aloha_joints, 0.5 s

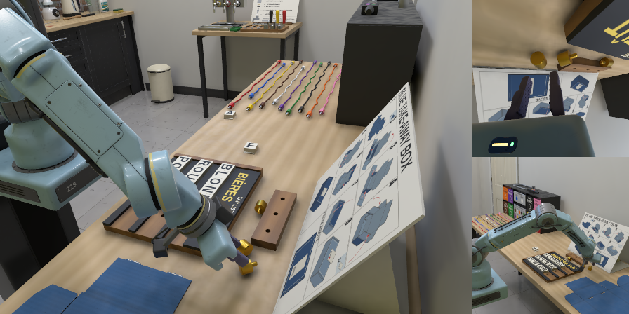R joints 39 55 27 86 15 33 -94, 688 -157 53, 45 38 -81, -65 76 0, 30. Torso joints 512. Base. Camera 869 -551 473, -35 80 -49, 93 38 -4
[0.681, 0.961, 0.468, 1.497, 0.258, 0.584, -1.642, 0.42, 0.512, 0.000, 0.000, 0.000]

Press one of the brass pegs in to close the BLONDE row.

[0.683, 0.992, 0.469, 1.483, 0.257, 0.569, -1.649, 0.42, 0.512, 0.000, 0.000, 0.000]
